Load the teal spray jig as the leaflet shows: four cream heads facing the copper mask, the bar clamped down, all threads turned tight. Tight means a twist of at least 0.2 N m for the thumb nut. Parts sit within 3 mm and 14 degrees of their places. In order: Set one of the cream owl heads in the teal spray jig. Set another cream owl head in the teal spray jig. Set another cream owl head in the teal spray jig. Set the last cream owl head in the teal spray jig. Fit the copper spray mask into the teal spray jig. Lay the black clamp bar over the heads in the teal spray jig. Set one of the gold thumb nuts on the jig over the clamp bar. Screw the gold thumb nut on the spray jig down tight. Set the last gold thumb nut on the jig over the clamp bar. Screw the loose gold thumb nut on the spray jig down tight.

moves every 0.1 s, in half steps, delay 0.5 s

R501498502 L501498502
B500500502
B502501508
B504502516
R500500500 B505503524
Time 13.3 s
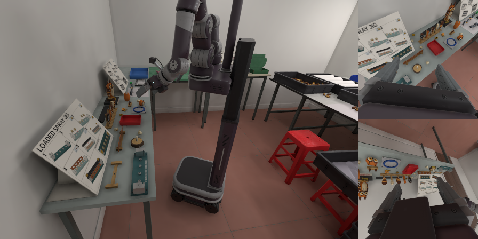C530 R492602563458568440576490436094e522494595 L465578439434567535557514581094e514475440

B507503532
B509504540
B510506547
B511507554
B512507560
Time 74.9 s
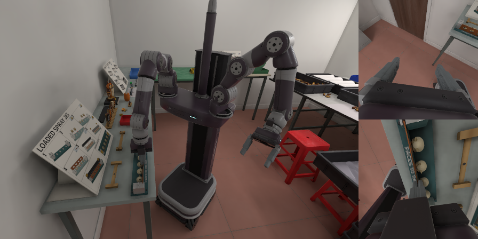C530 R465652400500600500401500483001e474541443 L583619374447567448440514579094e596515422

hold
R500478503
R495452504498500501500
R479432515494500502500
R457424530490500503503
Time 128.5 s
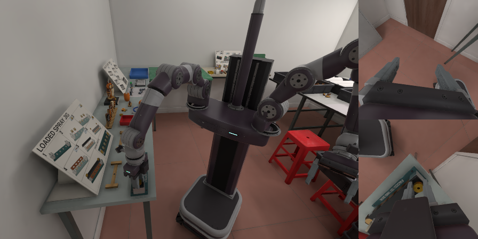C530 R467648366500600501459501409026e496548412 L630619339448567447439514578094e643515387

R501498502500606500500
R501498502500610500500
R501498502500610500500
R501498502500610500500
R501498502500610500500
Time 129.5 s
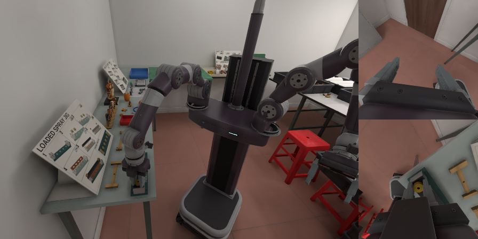C530 R467648366500600501407500537026e496548412 L630619339448567447439514578094e643515387

R501500502500538500500
R501500502500536500500
R501500502500536500500
R501500502500542500500
R501500502500566500500
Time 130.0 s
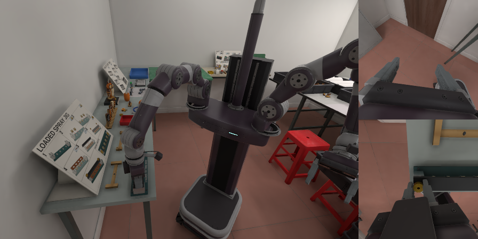C530 R467648366500600500469500595026e495548412 L630619339448567447439514578094e643515387

R501500502500594500500
R503500500500606500500
R503500500500610500500
R503500500500610500500
R503500500499610498500
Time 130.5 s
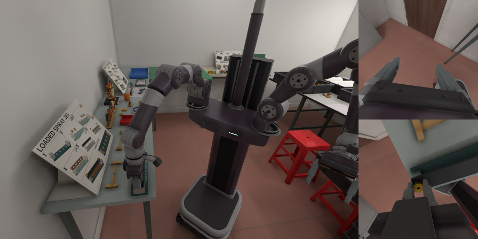C530 R467648366500600500507500600026e495548412 L630619339448567447439514578094e643515387

R503500500499610498500
R501500502500606500500
R501500502500590500500
R501500502500570500500
R500500500500540500500
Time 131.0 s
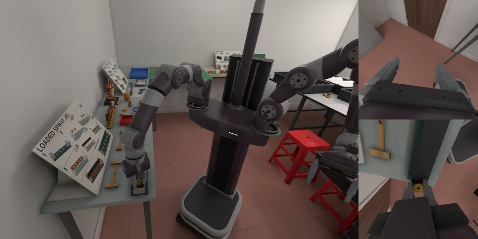C530 R467648366500600501588499548026e496548412 L630619339448567447439514578094e643515387

R500500500500514500500
hold
hold
R500500500498472501510
R500500500498442501500
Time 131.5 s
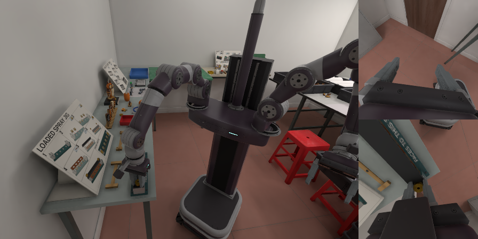C530 R467648366500600501595500469026e495548412 L630619339448567447439514578094e643515387

R501498502500416500500
R500498503500398500500
R500498503500390500500
R500498503500390500500
R500498503500392500500
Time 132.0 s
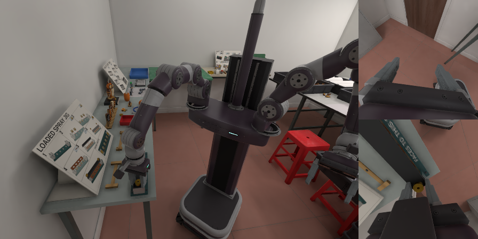C530 R467649366500600500598500479036e496548412 L630619339448567447439514578094e643515387

R500498503500392500500
R500498503500390500500
R500498503500390500500
R500498503500390500500
R500498503500390500500
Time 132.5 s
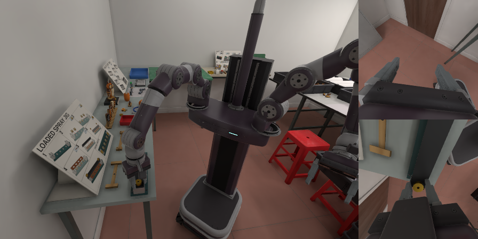C530 R467649366500600500573500568036e496548412 L630619339448567447439514578094e643515387

R500498503500390500500
R498498501500392500500
R498498501500392500500
R500500503500390500500
R500500503500390500500
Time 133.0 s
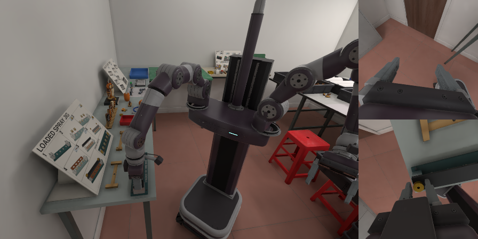C530 R467648366500600500479500598036e496548412 L630619339448567447439514578094e643515387

R500498503500390500500
R500498503500390500500
R500498503500392500500
R500498503498392501500
R498498501498390501500
